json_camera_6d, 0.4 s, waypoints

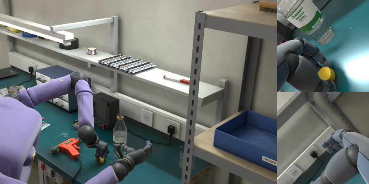R -9 224 1528, -14 -30 94, 99 -3 14, 83, tips 17 -11 104, 26 92 107, 7 92 107. L -171 309 1694, -4 93 37, -42 32 -85, 22, tips 16 -14 106, 26 -52 107, 7 -52 107. Camera 937, 3 -93 -37
{"right": {"position": [-0.009, 0.224, 1.528], "rotation": [0.016, -0.954, -0.300, 0.990, -0.027, 0.140], "gripper": 0.083, "thumb": [0.017, -0.011, 0.104], "index": [0.026, 0.092, 0.107], "middle": [0.007, 0.092, 0.107]}, "left": {"position": [-0.171, 0.309, 1.694], "rotation": [0.909, 0.190, -0.371, -0.415, 0.325, -0.850], "gripper": 0.022, "thumb": [0.016, -0.014, 0.106], "index": [0.026, -0.052, 0.107], "middle": [0.007, -0.052, 0.107]}}

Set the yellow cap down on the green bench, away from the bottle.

{"right": {"position": [-0.009, 0.224, 1.528], "rotation": [0.017, -0.954, -0.300, 0.990, -0.026, 0.140], "gripper": 0.083, "thumb": [0.017, -0.011, 0.104], "index": [0.026, 0.093, 0.107], "middle": [0.007, 0.092, 0.107]}, "left": {"position": [-0.170, 0.321, 1.699], "rotation": [0.909, 0.188, -0.372, -0.415, 0.327, -0.849], "gripper": 0.007, "thumb": [0.016, -0.041, 0.099], "index": [0.026, -0.033, 0.098], "middle": [0.007, -0.040, 0.102]}}
